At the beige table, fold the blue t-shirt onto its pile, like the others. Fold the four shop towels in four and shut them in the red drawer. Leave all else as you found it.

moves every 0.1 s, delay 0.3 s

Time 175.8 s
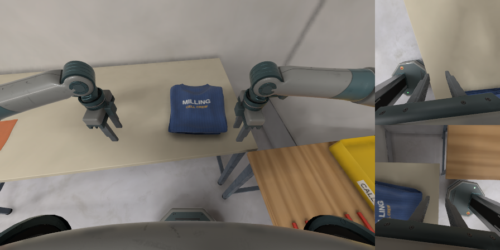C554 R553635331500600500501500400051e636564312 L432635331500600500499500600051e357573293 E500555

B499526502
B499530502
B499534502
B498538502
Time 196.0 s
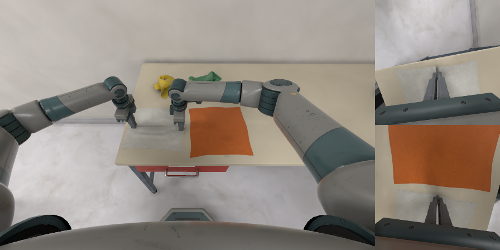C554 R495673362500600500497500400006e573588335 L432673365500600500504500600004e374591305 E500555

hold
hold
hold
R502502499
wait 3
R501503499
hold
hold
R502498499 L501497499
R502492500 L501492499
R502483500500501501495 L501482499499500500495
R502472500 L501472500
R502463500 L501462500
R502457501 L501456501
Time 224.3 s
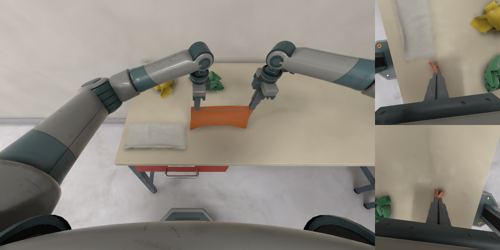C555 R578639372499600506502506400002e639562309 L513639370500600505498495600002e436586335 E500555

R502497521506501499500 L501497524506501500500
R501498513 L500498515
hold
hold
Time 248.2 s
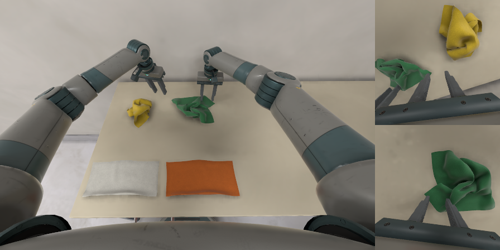C555 R532668410500600499400500506052e571583336 L466652408517597517406511534047e406590326 E500555

R501497498501502500500
R501496498501505500500
R502495499502509500500
R502494500502513500500
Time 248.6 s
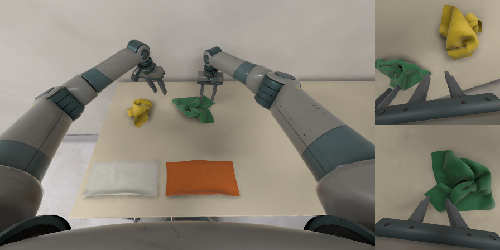C555 R532668410500600499400500506052e571583336 L466652408517597516406511533047e406590326 E500555

R502493501503518500500
R503492501503522500500
R504493502503524499500
R504494502503525499500
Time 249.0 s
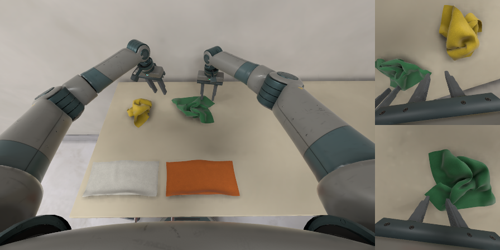C555 R532667410500600501401500516052e573583336 L466652408517597516406511533047e406590326 E500555

R504496502503525499500
R503497502503525499500
R504499502503525498500
R504500502503525498500
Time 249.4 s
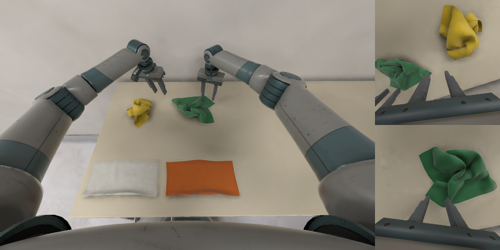C555 R533665411502600504408500540052e574583336 L466652408517597516406511533047e406590326 E500555

R504502501503523498500
R504503501503520498500
R503504500502516499500e490500501
R503503500501512499500
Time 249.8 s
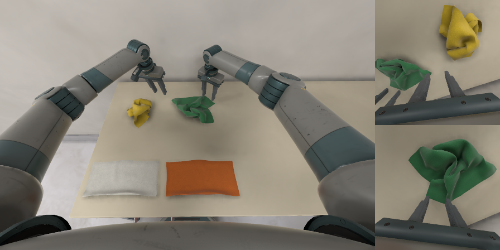C555 R534665412505600506422500563052e574583336 L466652408517597516406511533047e406590326 E500555

hold
R501500499
hold
hold
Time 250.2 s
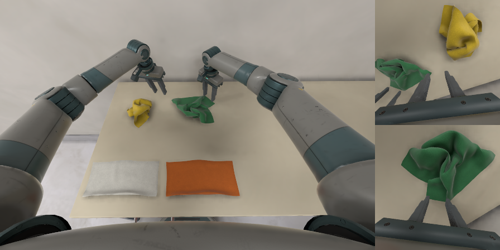C555 R535667413507600507434500575052e573584336 L466652408517597516406511533047e406590326 E500555

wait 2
R499504497
R498509496500500501500
R496514496499500502500
R496514496
R497511496499500502500
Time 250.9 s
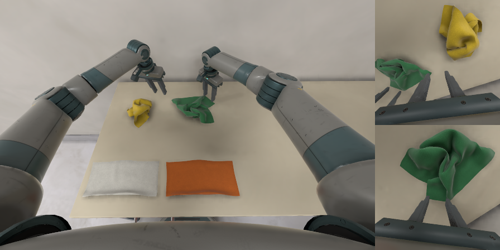C555 R535667413508599506435500576052e572584336 L466652408517597516406511533047e406590326 E500555

hold
hold
hold
hold
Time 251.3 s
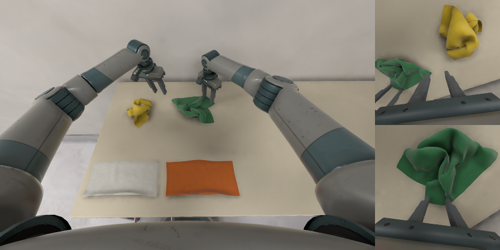C555 R533671412506600505435500576052e570586335 L466652408517597516406511533047e406590326 E500555

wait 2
R501501499
R501502499
R501504498
R500503498500500500493
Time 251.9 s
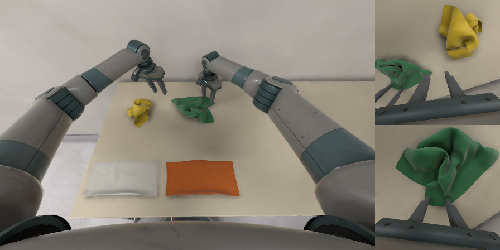C555 R533672412505600505435499576052e570587335 L466652408517597516406511533047e406590326 E500555

R500503498
hold
hold
R501503497500500500490
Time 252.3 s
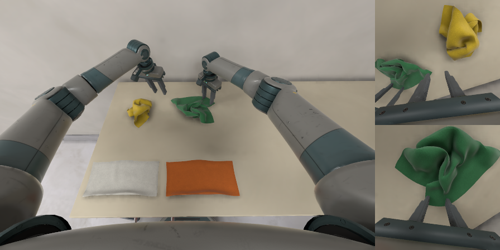C555 R533673412505600505435499576045e570587335 L466652408517597517406511533047e406590326 E500555

R501503497500500500490
R501503497500500499504
hold
R501502497499500499494
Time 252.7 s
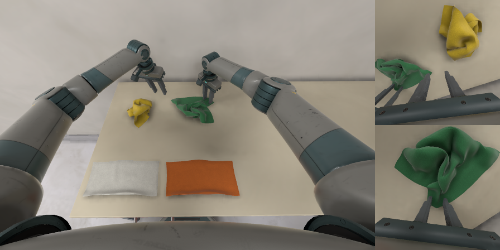C555 R533673413505600505435499576035e569587335 L466652408517597517406511533047e406590326 E500555

R501503497499500500490
R501503497500500500490
R501502497500500500490
hold
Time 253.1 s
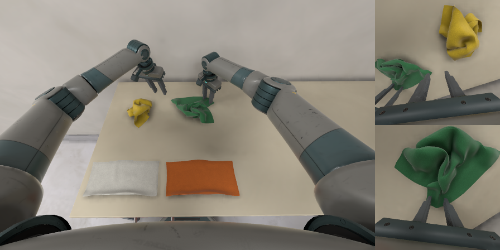C555 R533673413505600506435499576039e569587335 L466652408517597517406511533047e406590326 E500555

R501503497
R501503497500500499503
hold
R501503497500500499490
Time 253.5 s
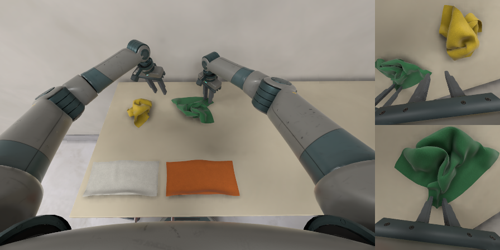C555 R533673413505600506435499576030e570587335 L466652408517597516406511533047e406590326 E500555

R500503497499500500490
R501503497499500500503
hold
R501502498500500500490
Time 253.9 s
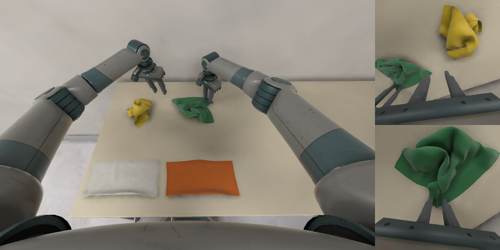C555 R533673413505600506435499576023e570587335 L466652408517597517406511533047e406590326 E500555

R500503498500500499490
R501503497
R501503497500500499503
R501503497500500500496
